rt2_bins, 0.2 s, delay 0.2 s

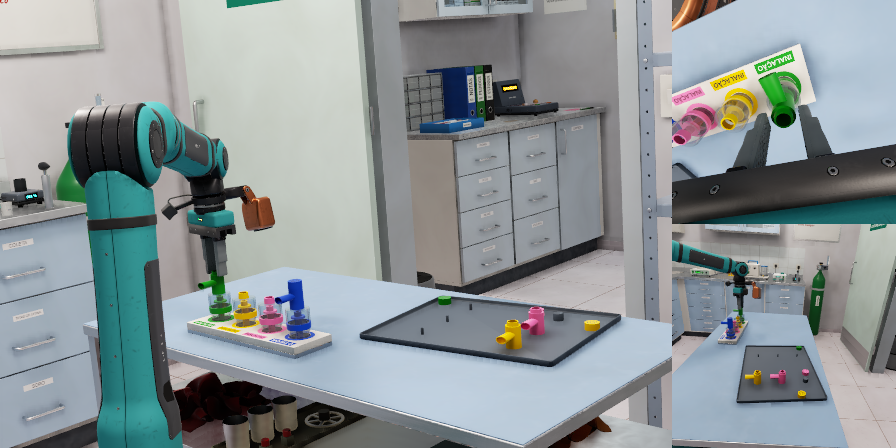R 548 351 128, 0 0 -100, 21 98 0, 32. Camera -708 -1081 530, 74 65 -17, 64 -76 -8

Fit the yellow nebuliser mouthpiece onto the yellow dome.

0 132 112 145 128 128 128 180
